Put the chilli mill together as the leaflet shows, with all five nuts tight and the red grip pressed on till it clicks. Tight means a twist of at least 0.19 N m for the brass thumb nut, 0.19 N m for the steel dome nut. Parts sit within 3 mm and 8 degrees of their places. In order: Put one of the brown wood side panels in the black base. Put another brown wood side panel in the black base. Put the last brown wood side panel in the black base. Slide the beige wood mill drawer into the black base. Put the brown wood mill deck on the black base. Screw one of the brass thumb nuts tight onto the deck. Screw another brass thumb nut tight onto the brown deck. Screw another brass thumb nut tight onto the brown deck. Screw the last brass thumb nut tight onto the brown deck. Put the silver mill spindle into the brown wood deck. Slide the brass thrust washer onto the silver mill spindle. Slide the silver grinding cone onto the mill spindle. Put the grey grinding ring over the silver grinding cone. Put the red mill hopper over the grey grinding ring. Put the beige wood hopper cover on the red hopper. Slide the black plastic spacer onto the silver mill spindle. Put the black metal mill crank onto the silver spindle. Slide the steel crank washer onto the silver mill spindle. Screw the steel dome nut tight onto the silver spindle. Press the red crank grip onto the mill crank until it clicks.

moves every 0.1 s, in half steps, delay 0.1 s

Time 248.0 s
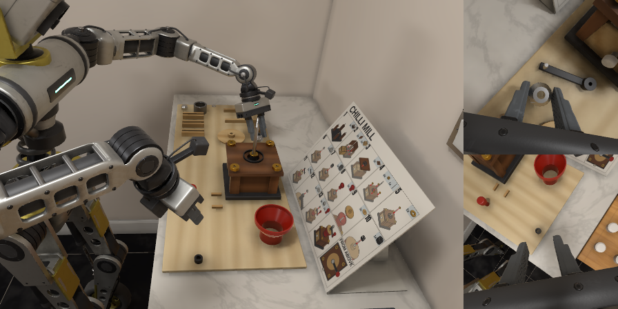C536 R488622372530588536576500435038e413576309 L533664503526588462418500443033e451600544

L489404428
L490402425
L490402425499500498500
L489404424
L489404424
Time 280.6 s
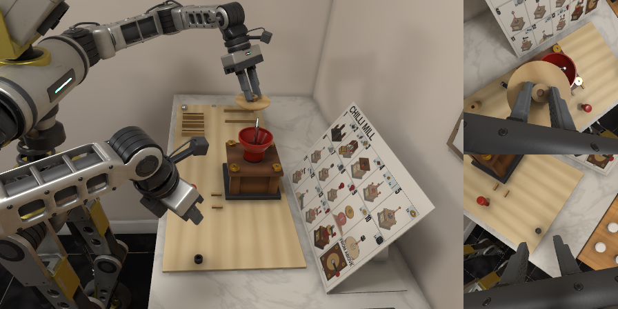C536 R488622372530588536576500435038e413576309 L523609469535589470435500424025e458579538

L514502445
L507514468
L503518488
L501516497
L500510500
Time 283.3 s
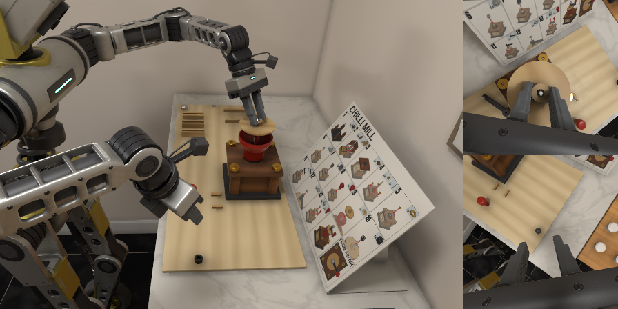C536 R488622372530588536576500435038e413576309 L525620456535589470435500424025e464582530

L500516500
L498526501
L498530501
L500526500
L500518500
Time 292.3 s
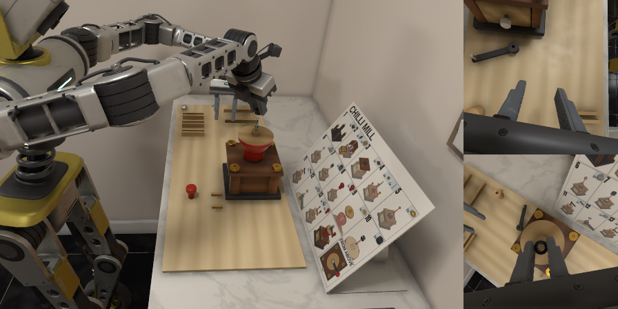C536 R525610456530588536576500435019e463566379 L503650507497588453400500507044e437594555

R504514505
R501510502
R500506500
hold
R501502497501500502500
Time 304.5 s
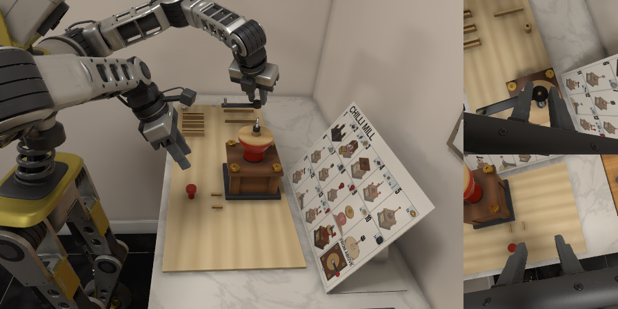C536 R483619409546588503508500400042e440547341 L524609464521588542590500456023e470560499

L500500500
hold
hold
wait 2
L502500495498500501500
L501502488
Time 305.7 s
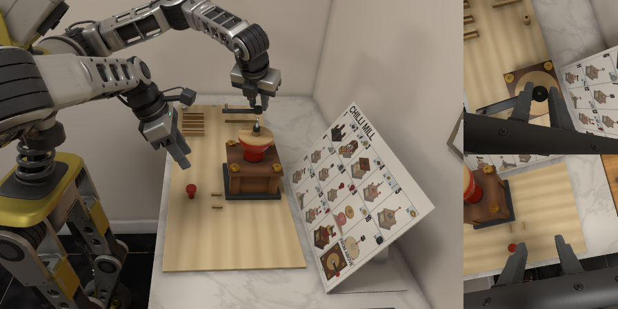C536 R483619409546588503508500400042e440547341 L525610459519589540590500457023e471561494

L499510498
L500512500
L500514500
L500520500
L500524500
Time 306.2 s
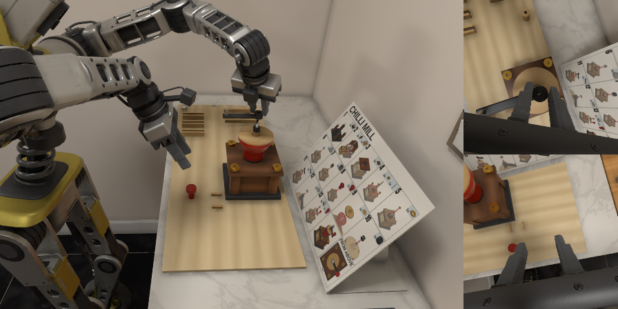C536 R483619409546588503508500400042e440547341 L525613458519590539590500457023e471562494

L500524500
L498522501
L498516501
L500508500
hold
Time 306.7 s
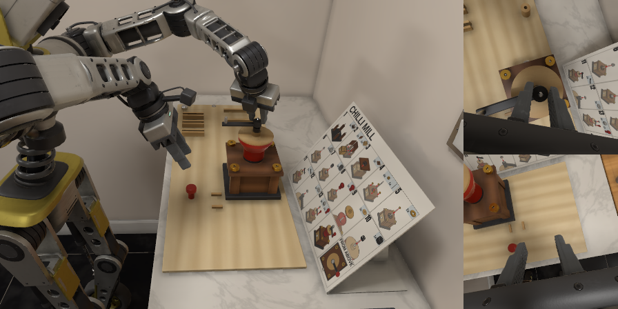C536 R483619409546588503508500400042e440547341 L525619458519590539590500457023e472565494

hold
hold
L500500500500500500513
hold
hold
hold
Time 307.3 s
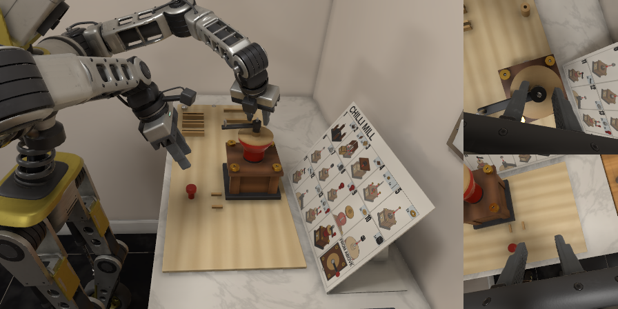C536 R483619409546588503508500400042e440547341 L525620458519590539590500457036e472565494

hold
hold
L497490495
L494480492
L490470498498506501500
L487468510498512501500
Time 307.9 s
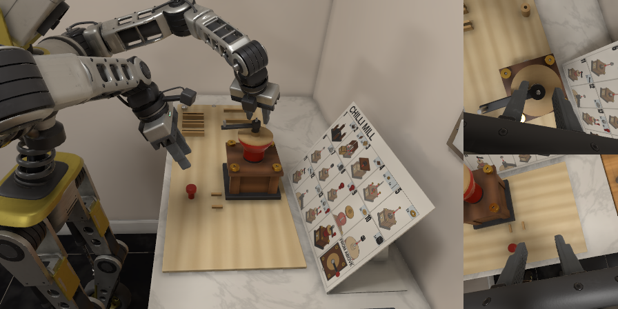C536 R483619409546588503508500400042e440547341 L525618457519590539590500457036e472564494

L482476537495522503500
L477494564494532505500
L476514591492542506500
L474534605491548509500
L472544612492548510500
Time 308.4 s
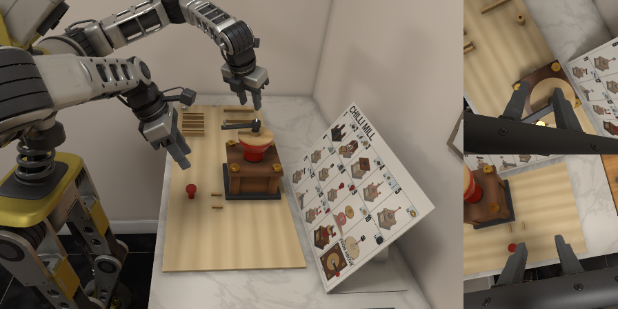C536 R483619409546588504508500400042e440547341 L520614470525592529576499436036e467562515

L472548612493548510500e431536618
L472548610494548511500
L470548611494550511500
L471550613495550513500
L471548613497548512500
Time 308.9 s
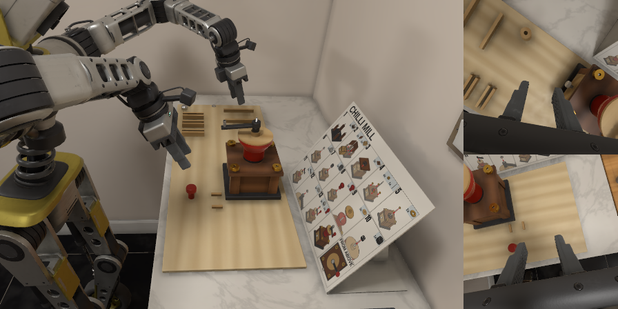C536 R483619409546588504508500400042e440547341 L512627501525596510539500408036e447573546

L471548613499548512500
L469548614499550512500
L469548614501550513500
L469548614503550512500
L469548614503550512500
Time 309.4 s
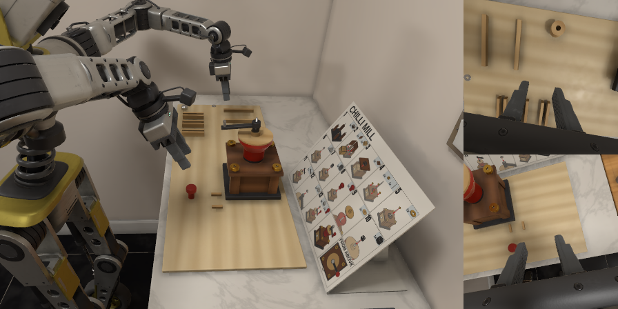C536 R483619409546588504508500400042e440547341 L503641532516599499494500400036e428584559

L470546615503550512500
L469548614505550511500
L470548611507548510500
L475544593506542508500
L481540573505532506500e510500498
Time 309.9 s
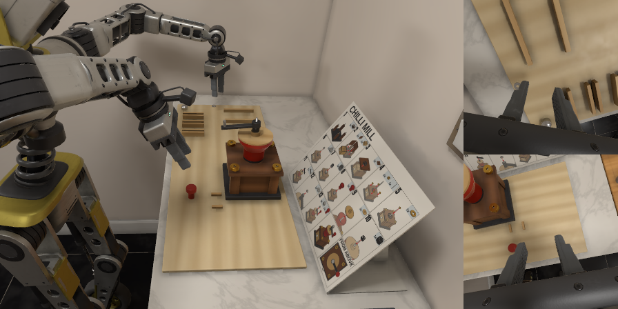C536 R483619409546588504508500400042e440547341 L495654563504600497450500414036e422588561

L489532547504520505500e510498498
L496520524503512503500e506500499
L498510510e500502500
Le498500501
hold
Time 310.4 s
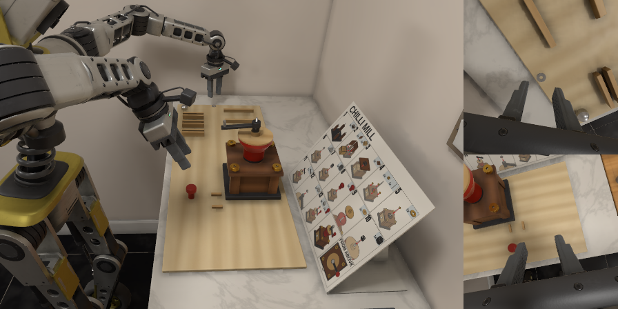C536 R483619409546589503508500400042e440546341 L492661575500600500435500424036e424588561

hold
L500508500
L499516498
L501530497
L501542497
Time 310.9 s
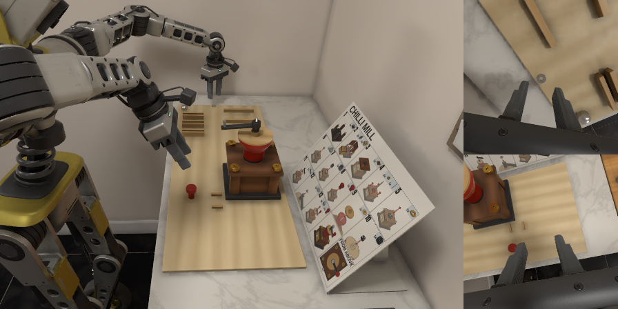C536 R483619409546588503508500400042e440546341 L492664575500600500435500424036e424589561

L499544498
L500536500
L500524500
L500512500
L500504500
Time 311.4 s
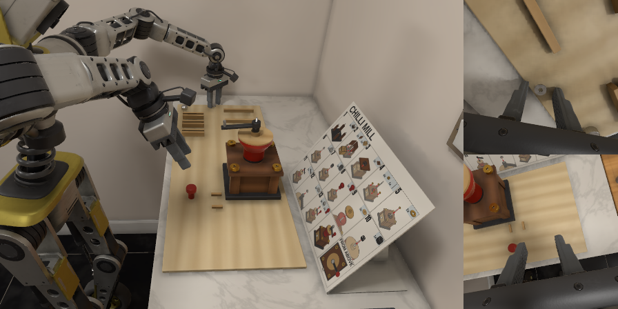C536 R483619409546588503508500400042e440546341 L492673575500600500435500424036e427590559

hold
L500500500
hold
L500500500500500500474
hold
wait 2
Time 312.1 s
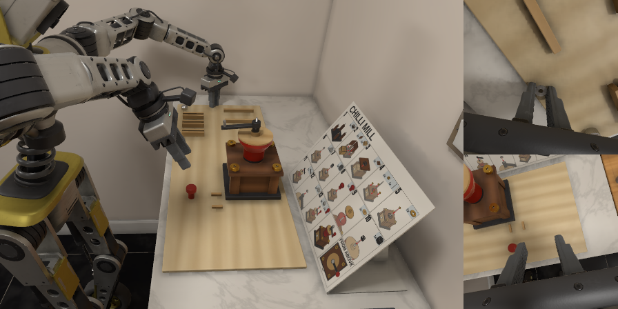C536 R483619409546588503508500400042e440546341 L492673575500600500435500424017e427591559

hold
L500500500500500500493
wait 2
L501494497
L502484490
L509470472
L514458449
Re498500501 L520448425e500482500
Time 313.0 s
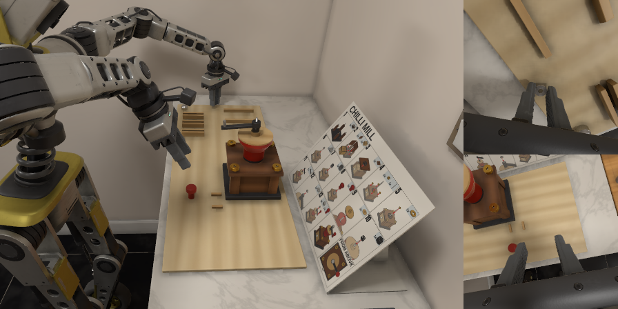C536 R483619409546588503508500400042e440546341 L493669570500600500435500424017e426590560

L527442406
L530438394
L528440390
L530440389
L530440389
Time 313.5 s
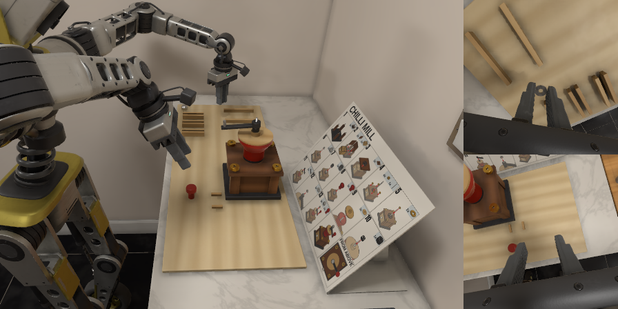C536 R483619409546588503508500400042e440546341 L500652543500600501435500424017e430585558

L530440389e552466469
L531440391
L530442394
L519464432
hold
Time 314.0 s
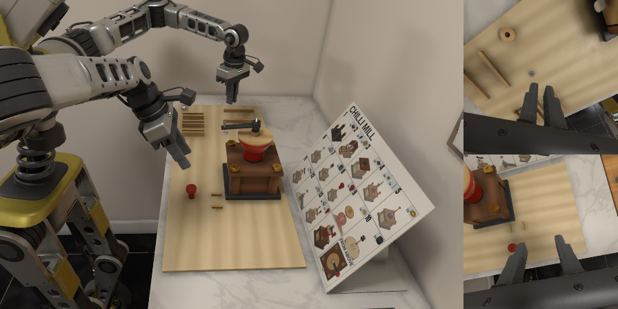C536 R483619409546588503508500400042e439547341 L509636513500600500435500424010e445577549

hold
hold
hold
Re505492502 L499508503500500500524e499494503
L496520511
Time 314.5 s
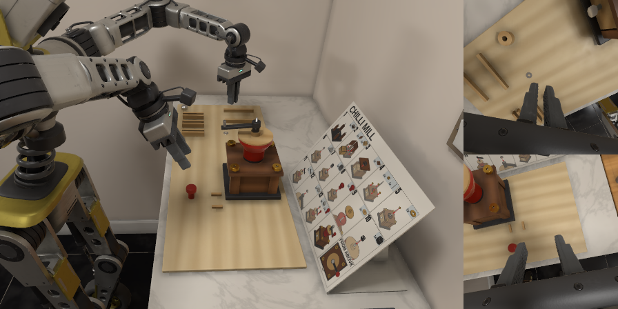C536 R483619409546588503508500400042e439547341 L509636513500600500435500424011e446576548

L494538520
L491556528
L489568534
L487574535
L490568531
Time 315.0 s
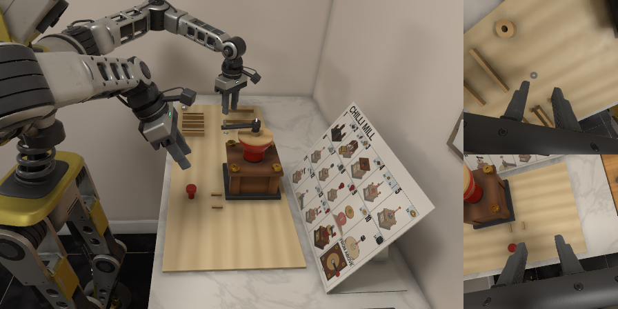C536 R483619409546588503508500400042e440546341 L507648519499600500435500424034e444580550

L491556524
L495538513
L499522507
L499510503
hold
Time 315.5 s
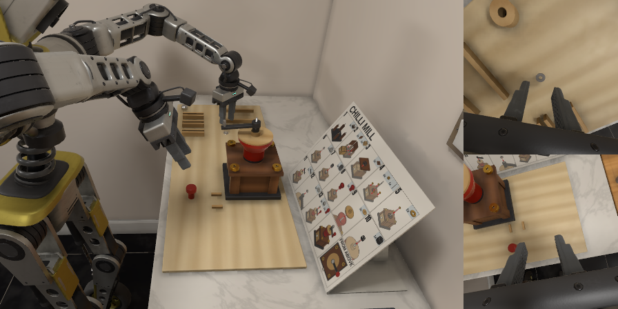C536 R483619409546588503508500400042e440546341 L505661524500600500435500424034e442584552

hold
hold
L502506499
L500516500
L500530500499500498500
L500540500
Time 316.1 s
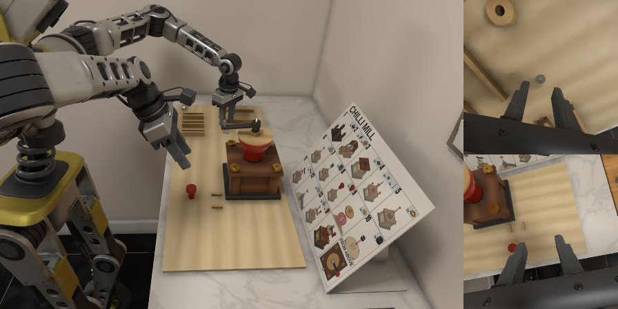C536 R483619409546588503508500400042e440546341 L505664524500600500435500424034e443585552

L500542500
L500536500e513506494
L500524500e511502495
L500512500
L500504500
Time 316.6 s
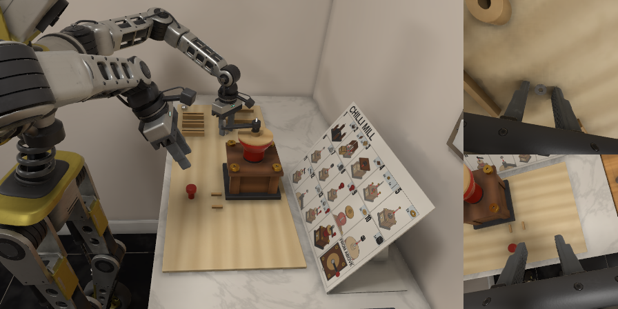C536 R483619409546588503508500400042e440545341 L505673524500600500435500424034e445587550

hold
hold
L500500500500500500476
hold
hold
hold
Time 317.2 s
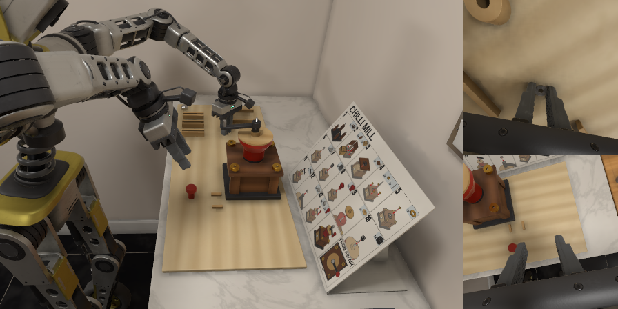C536 R483619409546588503508500400042e440545341 L505673524500600500435500424017e445588550

hold
L500500500500500500493
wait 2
L501492497
L503482492
L507464477
L511446457
L519428436
L523418421
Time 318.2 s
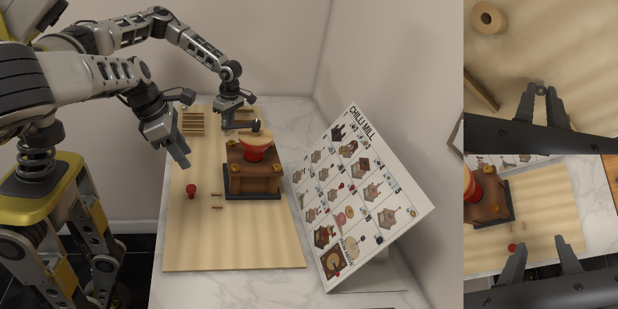C536 R483619409546588503508500400042e440545341 L507666519501600500435500424017e446585550

L525414411
L526414409e544458453
L525412407
L525412407
L526414409
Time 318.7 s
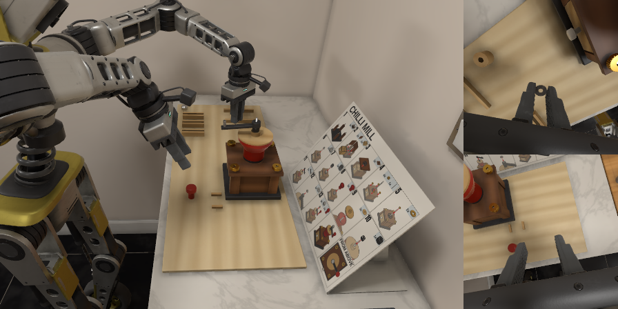C536 R483619409546588503508500400042e440546341 L513642495501600500435500424017e456575539

L526414409
L528412408
L526414409
L524424414
L520440425
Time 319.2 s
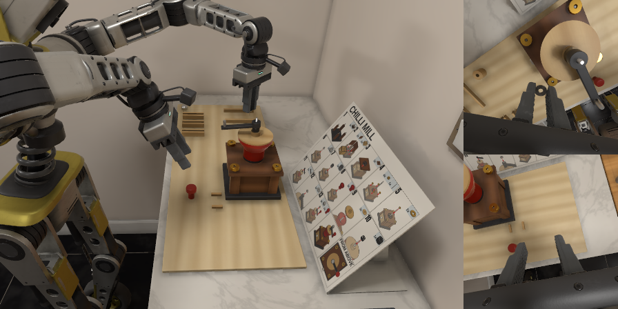C536 R483619409547588503508500400042e440546341 L520618470500600500435500424017e467565518

L516462444
L510484465
L506502484
L502510495
L502508499
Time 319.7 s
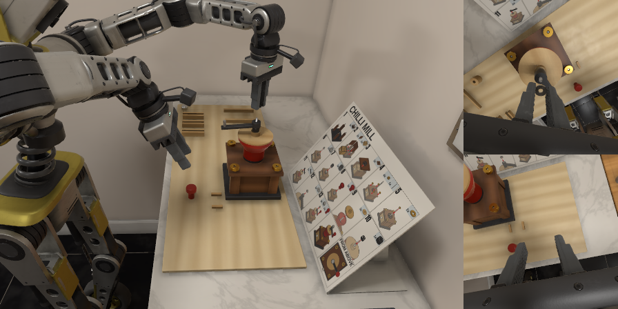C536 R483619409546588503508500400042e440546341 L524609457500600500435500424017e470562504

hold
hold
hold
L500504500
L498508501
L498514501
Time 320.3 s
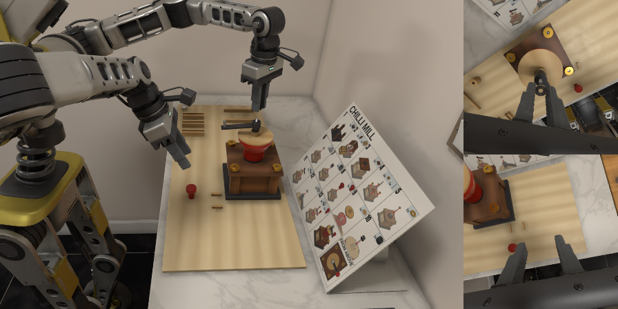C536 R483619409546588503508500400042e440546341 L524610456500600500435500424017e470563504

L498518501
L501522502
L501524502
L500520500
L500516500e498496501
